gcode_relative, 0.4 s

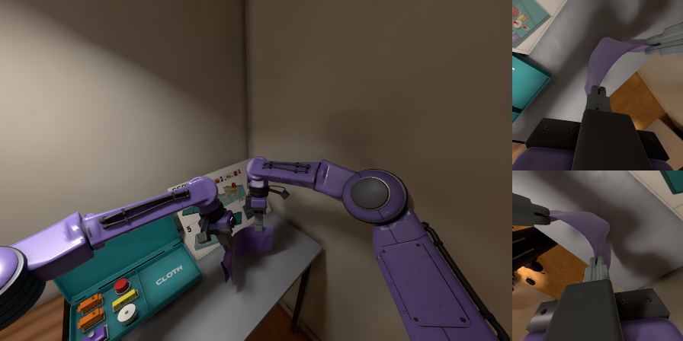R 565 -139 958, -26 7 -96, 92 -27 -27, 2. L 516 -27 958, -11 -25 -96, -43 -86 27, 2. Base. Camera 139 -22 1426, 85 -21 -47, -24 -97 0

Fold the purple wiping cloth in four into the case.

T1 G91 G1 X-12.7 Y40.6 Z0.4 A2.4 B5.3 C-21.6 S5.1
T2 G91 G1 X0.0 Y18.8 Z0.8 A-5.7 B2.1 C17.5 S5.1
